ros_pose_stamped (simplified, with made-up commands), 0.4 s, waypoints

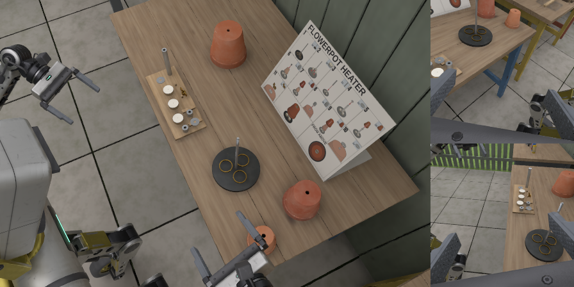R 381 -213 345, 8 93 -35, 97 1 25, 110. L 286 325 257, 39 -79 -47, -90 -43 -2, 110. Base. Camera 309 -343 1079, 23 38 -90, 82 -57 -3
right_pose: {position: {x: 0.3815, y: -0.2127, z: 0.3446}, orientation: {x: -0.528, y: -0.631, z: -0.466, w: 0.325}}
right_gripper: {position: 0.1100}
left_pose: {position: {x: 0.2861, y: 0.3251, z: 0.2569}, orientation: {x: 0.722, y: -0.464, z: 0.438, w: 0.267}}
left_gripper: {position: 0.1100}
base: {forward: 0.0000, left: 0.0000, turn_left: 0.000}

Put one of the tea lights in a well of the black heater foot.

base: {forward: 0.0114, left: 0.0000, turn_left: -0.027}
